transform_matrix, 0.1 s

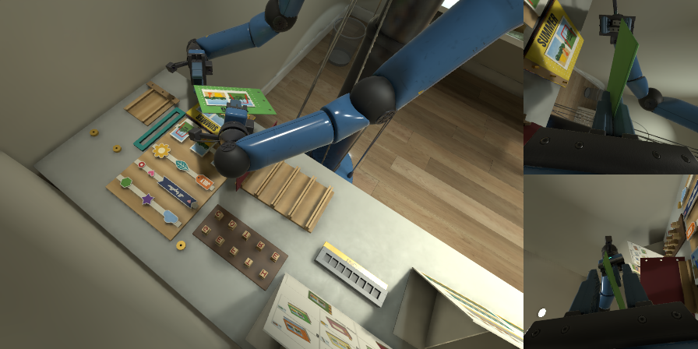R 422 -315 193, 59 76 28, 21 19 -96, 36. L 425 -155 229, -67 -66 -35, -34 -14 93, 6. Base. Camera 759 201 788, -38 -26 -89, -69 72 8
right matrix: 0.781 0.213 0.588 0.422 -0.623 0.188 0.759 -0.315 0.051 -0.959 0.279 0.193; gripper: 0.036
left matrix: 0.663 -0.343 -0.666 0.425 -0.737 -0.140 -0.661 -0.155 0.134 0.929 -0.346 0.229; gripper: 0.006
base: 0.000 0.000 0.000

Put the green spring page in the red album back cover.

right matrix: 0.780 0.215 0.587 0.422 -0.623 0.189 0.759 -0.315 0.052 -0.958 0.281 0.193
left matrix: 0.704 -0.221 -0.675 0.432 -0.709 -0.177 -0.682 -0.161 0.031 0.959 -0.281 0.230; gripper: 0.000
